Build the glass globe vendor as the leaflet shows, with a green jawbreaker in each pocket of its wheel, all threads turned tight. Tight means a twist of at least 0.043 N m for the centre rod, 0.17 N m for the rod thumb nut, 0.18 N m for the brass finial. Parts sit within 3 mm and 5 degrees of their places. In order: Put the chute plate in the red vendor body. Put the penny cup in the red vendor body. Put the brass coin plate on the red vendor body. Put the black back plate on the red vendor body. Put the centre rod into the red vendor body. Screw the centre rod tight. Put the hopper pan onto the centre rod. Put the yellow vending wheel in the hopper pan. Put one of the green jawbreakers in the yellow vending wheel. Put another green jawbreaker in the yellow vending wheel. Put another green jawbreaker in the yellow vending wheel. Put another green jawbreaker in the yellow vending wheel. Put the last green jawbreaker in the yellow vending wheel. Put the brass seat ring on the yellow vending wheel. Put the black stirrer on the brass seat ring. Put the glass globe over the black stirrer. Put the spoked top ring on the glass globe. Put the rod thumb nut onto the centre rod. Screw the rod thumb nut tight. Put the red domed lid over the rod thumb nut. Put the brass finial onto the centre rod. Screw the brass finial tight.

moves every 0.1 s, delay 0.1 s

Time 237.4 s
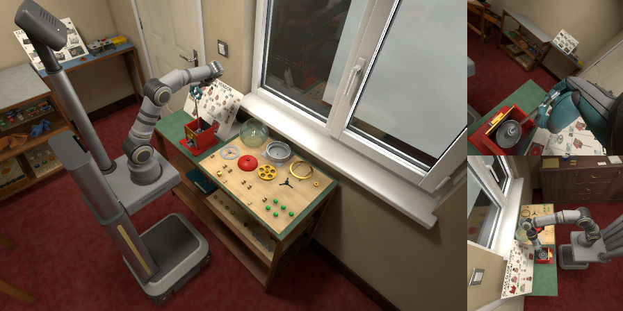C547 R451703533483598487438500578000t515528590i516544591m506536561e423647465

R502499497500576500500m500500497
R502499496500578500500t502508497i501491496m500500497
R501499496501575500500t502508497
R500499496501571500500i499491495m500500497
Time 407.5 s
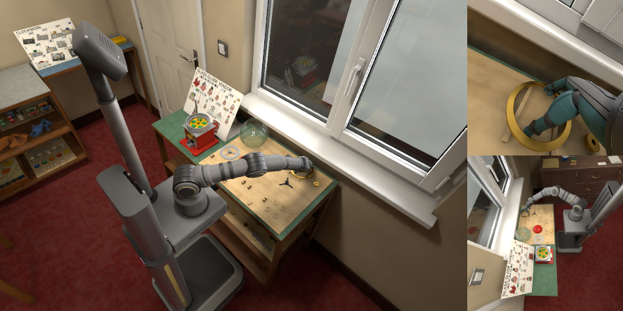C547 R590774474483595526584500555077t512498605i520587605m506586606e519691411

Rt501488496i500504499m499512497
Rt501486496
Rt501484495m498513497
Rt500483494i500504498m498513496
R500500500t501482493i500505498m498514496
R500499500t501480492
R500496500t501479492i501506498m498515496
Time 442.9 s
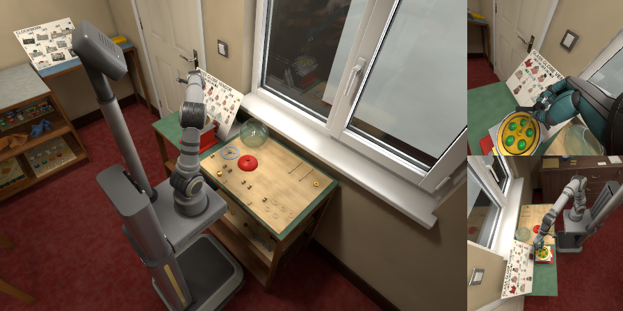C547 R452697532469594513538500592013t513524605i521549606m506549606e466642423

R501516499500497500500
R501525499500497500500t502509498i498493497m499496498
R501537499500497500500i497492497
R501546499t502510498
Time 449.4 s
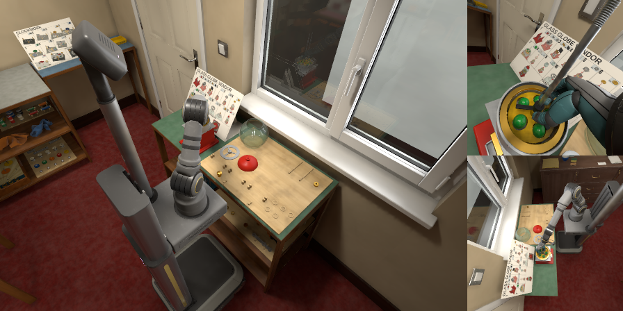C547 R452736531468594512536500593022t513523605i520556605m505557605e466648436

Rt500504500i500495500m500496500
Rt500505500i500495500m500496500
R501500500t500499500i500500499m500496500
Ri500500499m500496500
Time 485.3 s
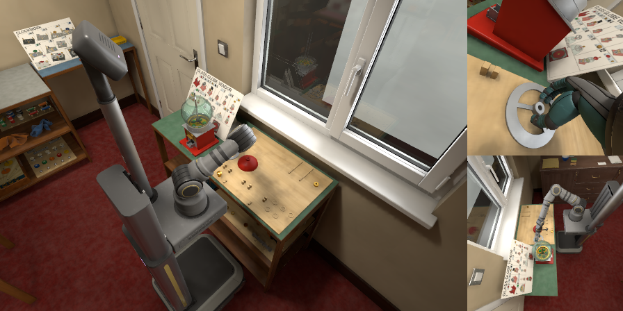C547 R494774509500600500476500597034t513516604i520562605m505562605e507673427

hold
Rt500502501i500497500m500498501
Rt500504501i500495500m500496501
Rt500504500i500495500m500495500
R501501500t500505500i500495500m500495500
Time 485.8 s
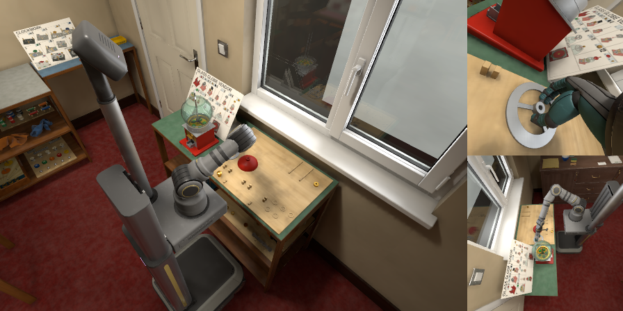C547 R494774509500600500476500597028t513519605i520559605m505559605e507673427

Rt500505500i500495500m500495500
Rt500505500i500494500m500495500
Rt500505500i500494500m500495500
Rt499500500i500494500m500495500
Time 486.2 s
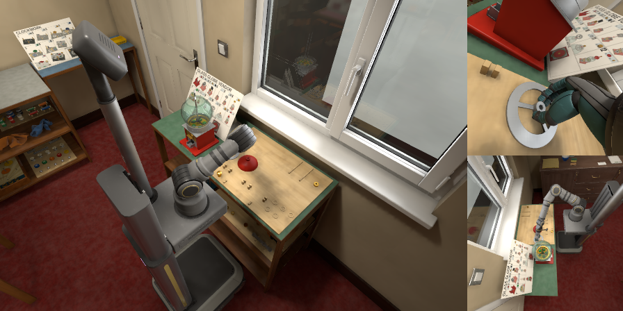C547 R494774509500600500476500597017t513523605i520553606m505553605e508673428

Rt500499500i500499500m500495500
Rt500503499i500497499m500499499
Rt501510498i499496499m500499499
Rt501515496i499494498m500497498
Rt501512497
R500497500m500496498
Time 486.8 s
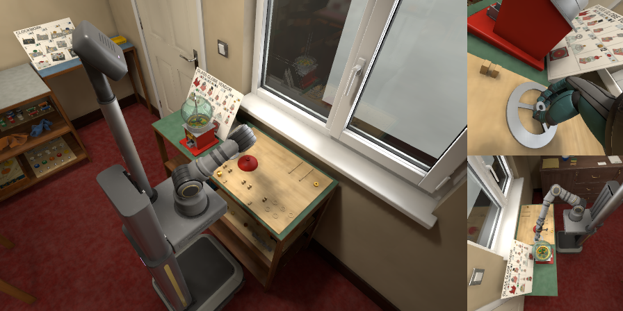C547 R494774509500600500476500597014t513524605i520552606m505551605e508673428

R500493500i499493498
R500487499t501511497
R500482499
R500482499t501512497m500495498
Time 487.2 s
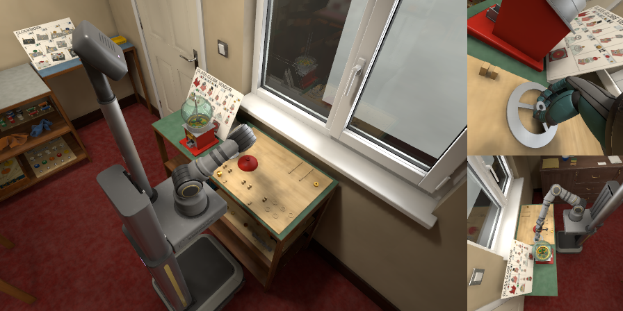C547 R494771509500600500476500597014t513525605i521551606m505551605e507671426

R500484500
R500489500t502513496i498492497
R501494500t502514496m500494498
hold
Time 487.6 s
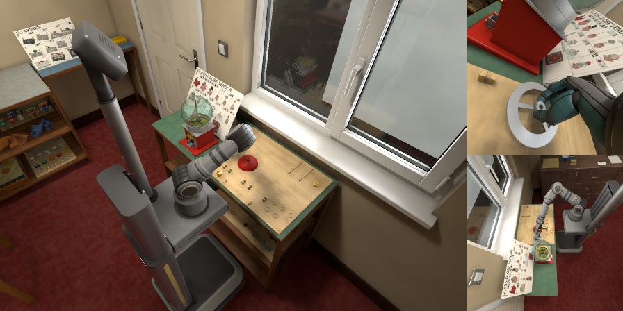C547 R494767509500600500476500597014t513525605i521551606m505551605e507669424

hold
hold
R502491503
R504481508
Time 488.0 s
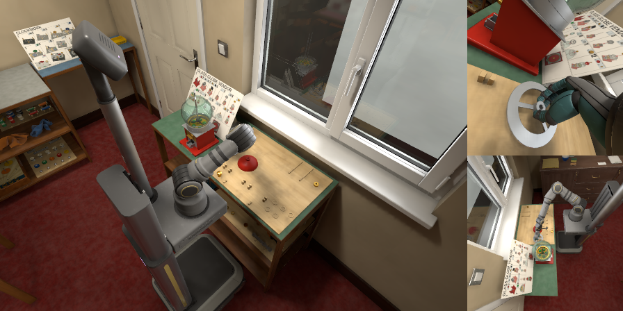C547 R494767509500600500476500597014t513525605i521551606m506551605e507669424

R506462515e501496491
R507445520
R504430522
R499421522
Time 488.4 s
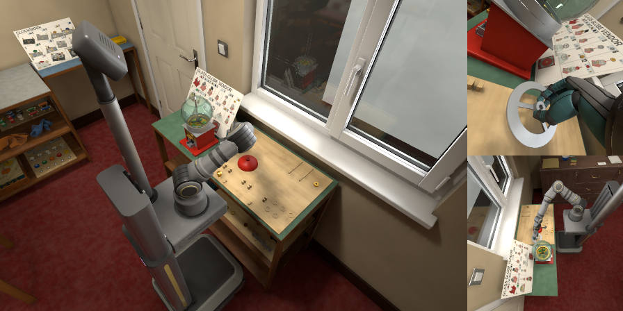C547 R496755514500600500476500597014t513525605i521551606m506551605e506667421

R492417519
R487416515
R481416512
R477416510e480479497
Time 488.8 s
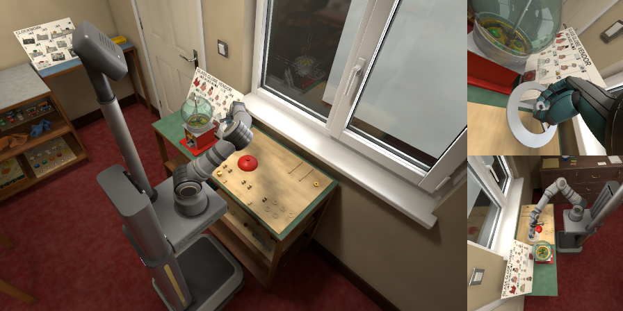C547 R494729520500600500476500597014t513525605i521551606m506551605e501659419

R473417509
R470419510
R465422513500499501500
R460427517
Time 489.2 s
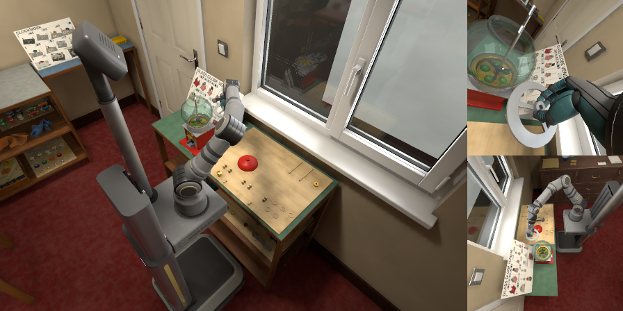C547 R486703523500600500476500597014t513525605i521551606m506551605e494653421

R453437519
R447448519
R441463515500500501500
R438475511t503514495m499494497
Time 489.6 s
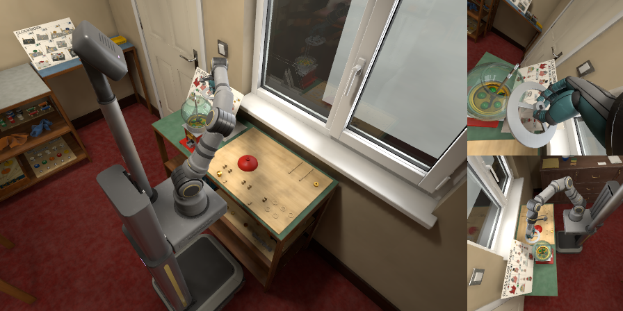C547 R470684529499600500475500597014t513525605i521551606m506551605e485651429

R445490507
R455501504
R472507501
R486509500
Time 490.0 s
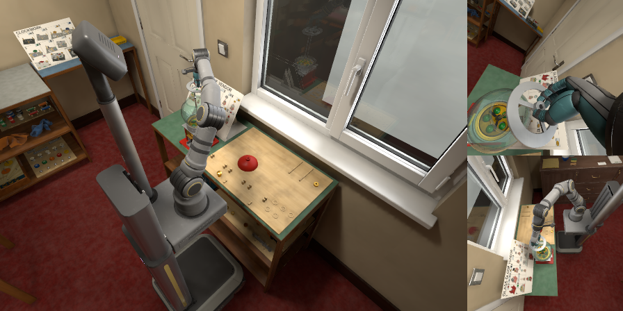C547 R452681532499600499475500597013t515525604i521552606m505550605e478650432

R495507500
Rt500513496i498491497
hold
hold
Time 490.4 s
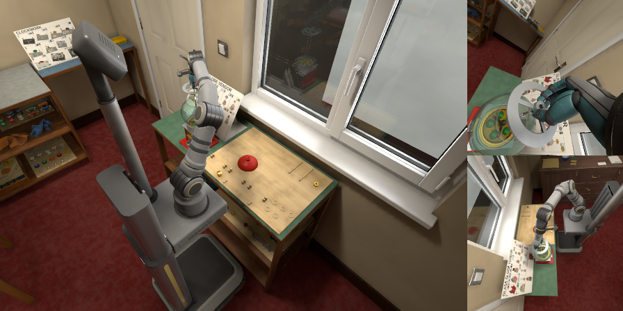C547 R451683532499600500475500597013t515525604i521552606m505550605e478650432

R501499499
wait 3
R501500499500498500500
R502501499
R502503498501496500500
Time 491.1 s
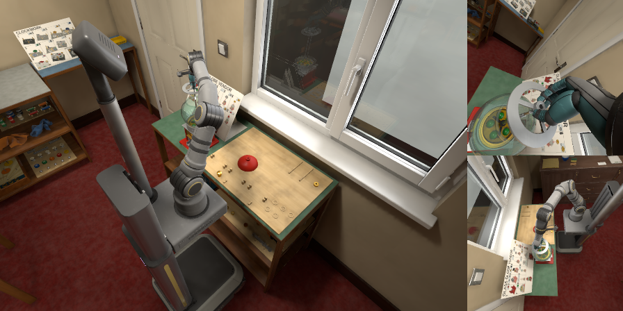C547 R451683532499600500475500597013t514525604i521552606m505550605e479650432

R502506498501496500500t499513496e508502498
R502508498e508502498
R502509499501498500500
R501508499
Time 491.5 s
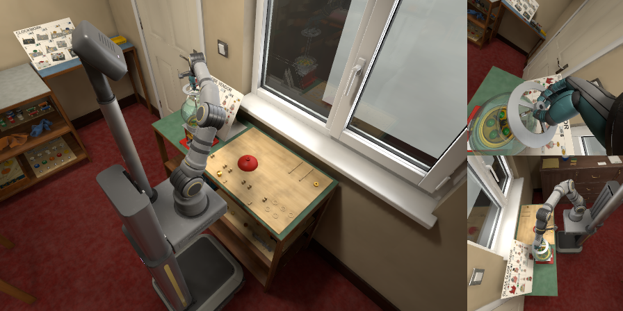C547 R451685532499600501471499596013t513525604i521552606m505551605e481651432

R501506499
R501504499
hold
hold
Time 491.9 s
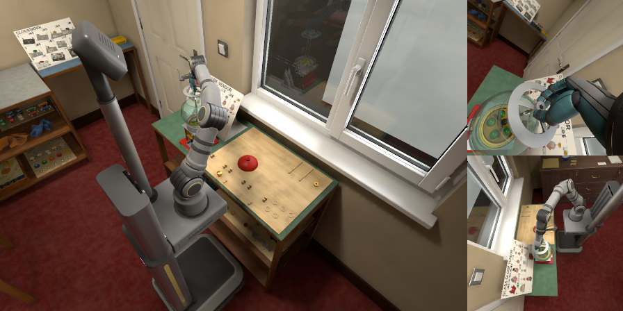C547 R451687532499600501470499596013t513525604i521552606m505551605e481651431

hold
hold
R501502499500499500500
R501506499500498500500
R500512499501497500500
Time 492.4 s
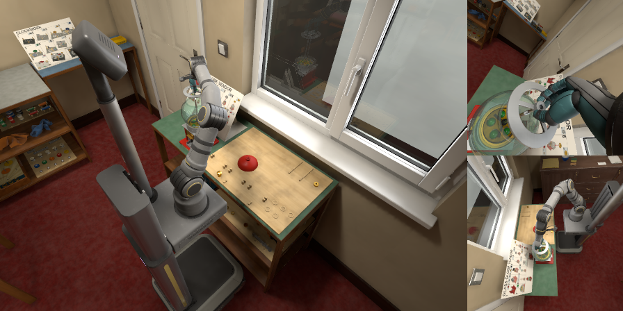C547 R451688532499600501470499595013t513525604i521552606m505551605e481651431

R500516499501497500500
R500518499501497500500
R501518499
R501514499
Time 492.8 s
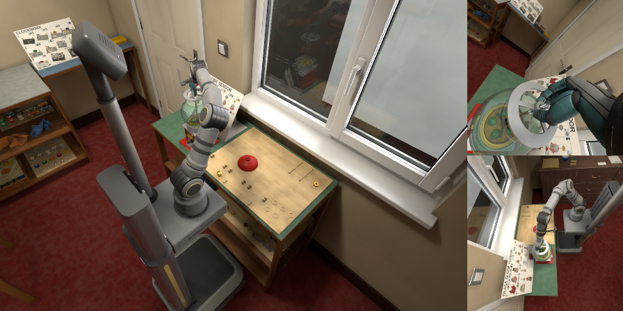C547 R451694532499600502467498594013t513525604i521552606m505551605e483651431

R501510499
R501505499
hold
hold
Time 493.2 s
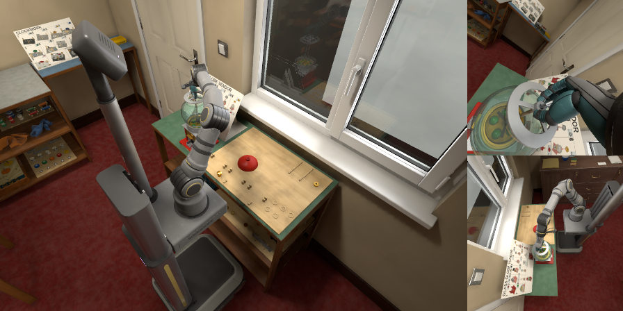C547 R451696532499600502466498594013t513525604i521552606m505551605e483652431

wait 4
R501501499500501500500
R501503499500502500500
R501507499500503500500
R501510499500503500500
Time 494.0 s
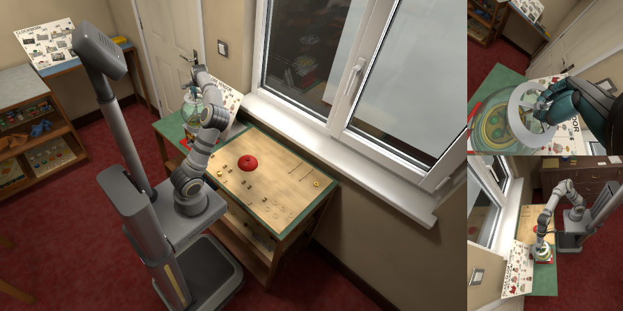C547 R451697532499600502467498595013t513525604i521552606m505551605e483651431

R501510499
R501508499
hold
R501502499
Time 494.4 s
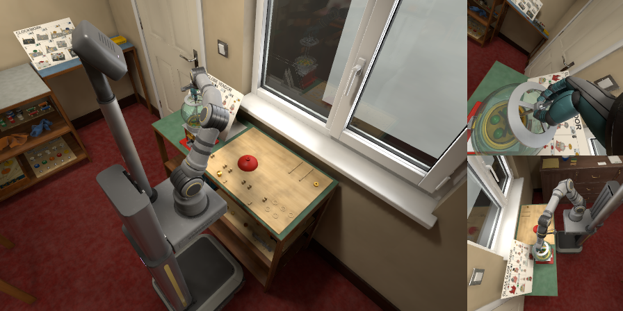C547 R451700532499600502469498595013t513525604i521552606m505551605e483651431

hold
hold
hold
Rt500513497i498490497
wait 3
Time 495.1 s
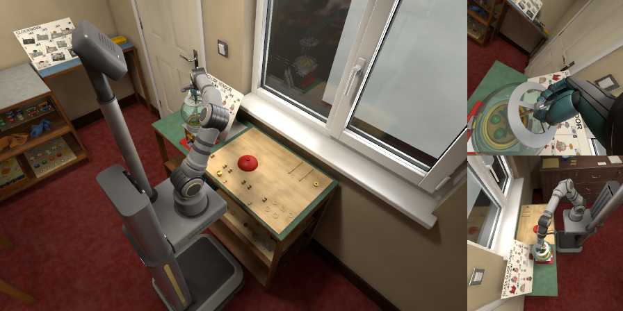C547 R451701532499600502470498595014t513525605i520552606m504551605e483651431

Rt500510497i498493497m500496498
Rt500503499i499498499m500498499
Rt500499500i500501500m500501500
Rt500499500i500501500m500501500
Rt500498500i500501500m500502500
Rt500498500i500502500m500502500
Rt500495500i500507500m500506500
Rt500494500i500510499m500509500
Ri499506500m501507500
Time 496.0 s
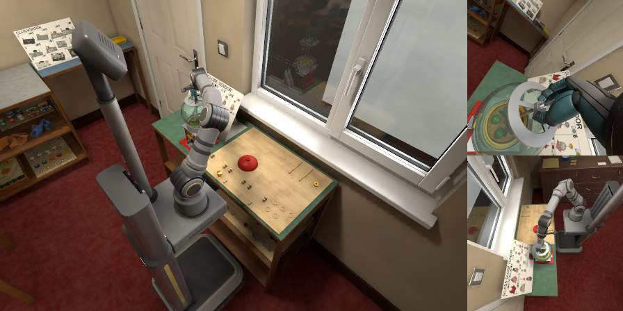C547 R451701531499600502470498595024t512520605i521558606m504556605e483651431

hold
hold
Ri500499500
hold
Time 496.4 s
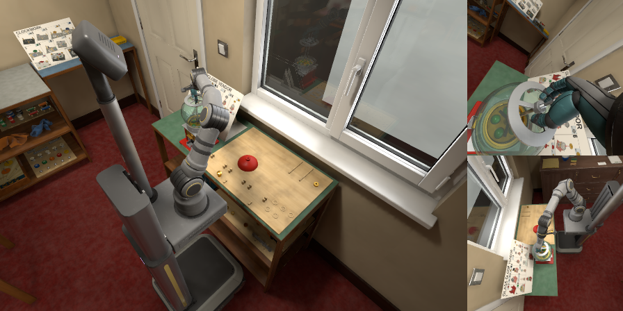C547 R451701531499600502470498595032t512517605i520562606m505562605e483651431

Ri500499499
hold
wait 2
R501495500
R503490500
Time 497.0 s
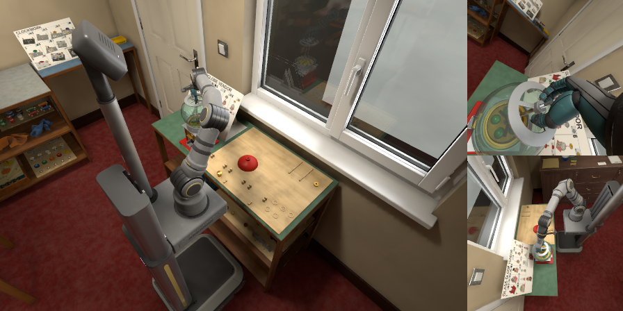C547 R451700532499600502470498595032t512517605i520561605m505562605e483651431

R511482502
R522479504500501500500t500498500i500502500m500502500
R538486503500502500500
R552497499500504500500
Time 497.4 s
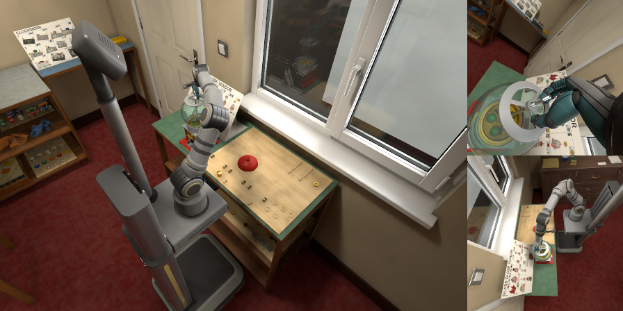C547 R458695533499600502471498596035t512515605i520563605m505563605e484652431

R564512491500507500500e523505483
R570523483500509500500
R573530477500512500500
R574532473500514500500
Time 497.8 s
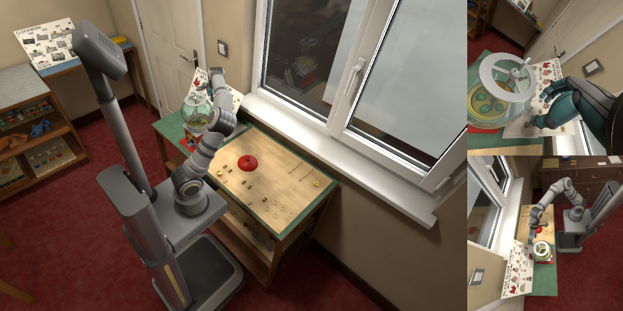C547 R477701529499600502479498598036t512515605i520563605m505564605e491653424

R573533471500517500500
R573533468500519500500
R572533466499521500500
R571533463499522500500
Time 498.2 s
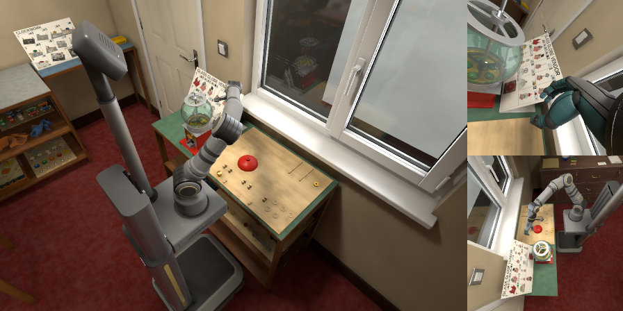C547 R503713518500600502501498600036t512515605i520563605m505564605e495652415

R570533461499524500500e503498479
R569533460500525500500
R568532458500527500500
R567532457499528500500
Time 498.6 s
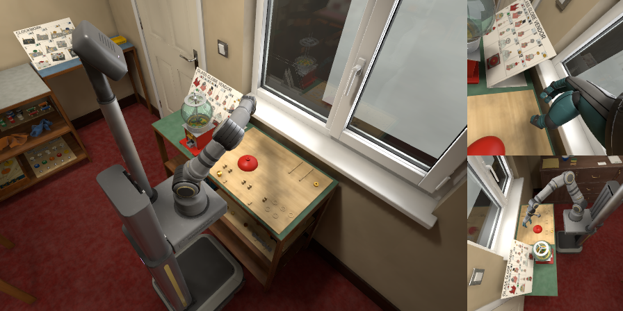C547 R522722507500600502525498597036t512515605i520563605m505564605e495652409

R567531456499529500500
R567531456499529500500
R567530455499530500500
R567530455499530499500
